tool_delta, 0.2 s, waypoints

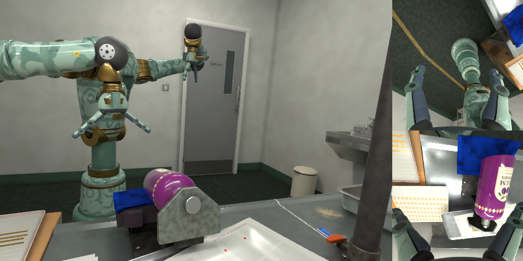R -166 105 473, 4 100 2, 87 -4 49, 83, tips 0 -73 79, 0 73 80. L -25 -54 893, 0 100 0, -44 0 -90, 83, tips 0 50 96, 0 -49 97. Camera 357, 1 16 99, 100 -6 0

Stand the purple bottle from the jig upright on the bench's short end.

R505547509503490505500t500500500i500500500 L500500500
